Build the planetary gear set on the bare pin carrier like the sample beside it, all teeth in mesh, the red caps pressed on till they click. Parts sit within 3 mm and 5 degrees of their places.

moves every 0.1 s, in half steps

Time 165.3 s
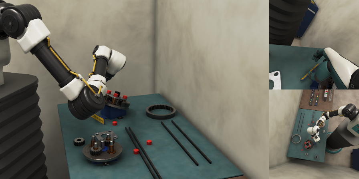C519 R452635593498600501407498537045t515517624i523577625m506577625r490541566l478539559e457603511

B508504503
B517510507
B527517512
B536523516
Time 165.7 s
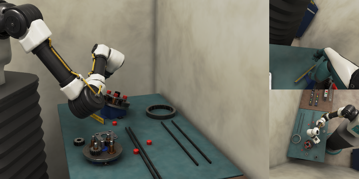C519 R449635602498600502406497535045t515517624i523577625m506577625r490541566l478539559e455604521

B542526518
B546529519
B547529520
B545528520
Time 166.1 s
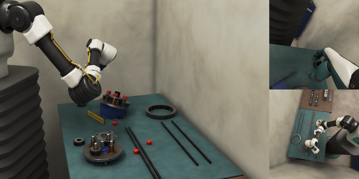C519 R438635631498600501404498529045t515517624i523577625m506577625r490541566l478539559e451604547

B541526518
B535522515
B528517512
B519512509
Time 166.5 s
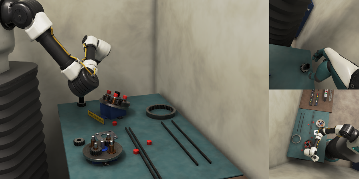C519 R431635650498600501403498525045t515517624i523577625m506577625r490541566l478539559e446603568

B509506504
hold
hold
R516500499t500497500i500502500m500502500 B500500500
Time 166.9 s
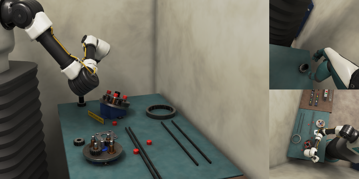C519 R431635650498600501403498525045t515517624i523577625m506577625r490541566l478539559e446603571

R533506509
R553512514i500502500
R567516513
R584520508
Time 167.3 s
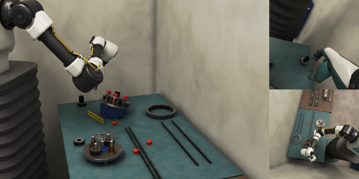C519 R441638653498600501403498525050t514514624i524579625m506579625r490541566l478539559e450600573

R594522506500498500500
R591522507
R584524508
R569524508
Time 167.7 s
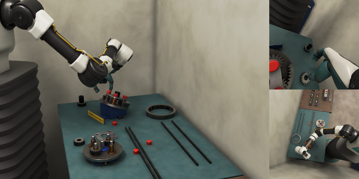C519 R459643654497600501403497524050t514514624i524579625m506579625r490541566l478539559e454596578

R557526506
R539526502
R524524500
R509514500
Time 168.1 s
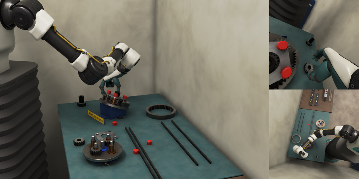C519 R466648655497600501403497524050t514514624i524579625m506579625r490541566l478539559e454595583

hold
R498498499
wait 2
R496514500500498500500
R495530502499498497500
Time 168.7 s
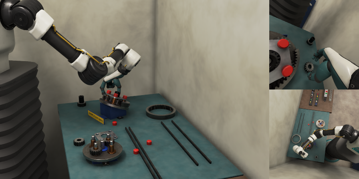C519 R467650655498600501403497523050t514514624i524579625m506579625r490541566l478539559e453596584

R494536504
R497530503
R497522501500500500500
R499516497
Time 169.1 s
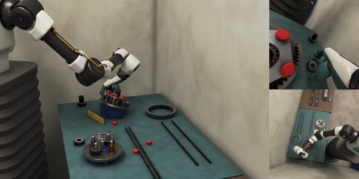C519 R466656655498600500403498523050t514514624i524579625m506579625r490541566l478539559e450598587

hold
hold
hold
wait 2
Rt501506500i500495500m500495500
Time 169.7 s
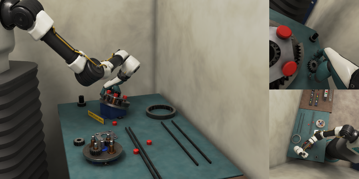C519 R466658655498600500403498523050t514514624i524579625m506579625r490541566l478539559e450598587

hold
Ri500495500m500495500
Rt500504500i500496500m500495500
Ri500496500m501500500
Rt500498500i500496500m500501500
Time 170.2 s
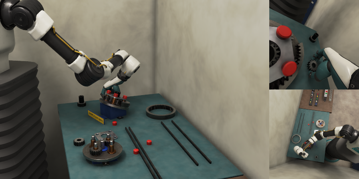C519 R466658655498600500403498523039t515519624i524572625m506574626r490541566l478539559e450598587

Rt500505500i500499500m500497499
Rt501511498i499497499m500493498r500500497l501500498
R497490501t501508499i500499500m500495499
R497474501t501509499i500497500r500500497l501500497
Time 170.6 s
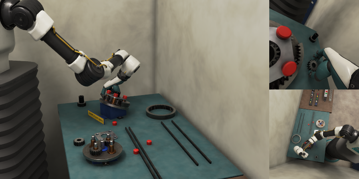C519 R466657655498600500403498523037t516521624i524573625m506573625r490540563l479539557e450598587

R495456502500506500500t500510498i500496499m500495498r500500497
R490442502500516500500i499495499m500494498l501500498
R483438503500526500500t500511498m500493498r500500497l500500498
R479438503502534501500t501513498i499494499l500500498
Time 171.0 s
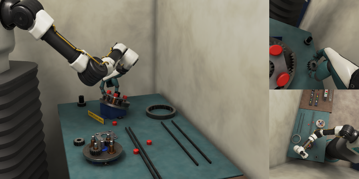C519 R465647656498600500406498534036t515521624i524572625m506573625r490540560l479540555e454596581

R479444503502538501500t501514497m500492498r500501497l500500498
R480450504500540500500t501515497i499493499l500501498
R480456506500540500500r500501498l500501498
R480458506500540500500r500501498
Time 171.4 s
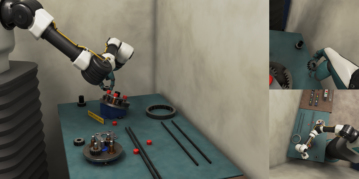C519 R461638657499600501418498558036t515521624i524572625m506573625r490541557l478541552e459591571

R480458506502540501500
R480456506502540501500i499493498r499501499l500501499
R478454505500538500500
R477452507500534500500
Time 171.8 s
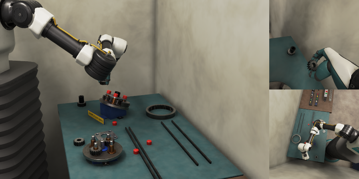C519 R458630658499600502436498577036t515521624i524571625m506573625r490542556l478542551e464584562

R476452509500528500500
R476452509502522501500
R480460506500516500500
R488476503500508500500
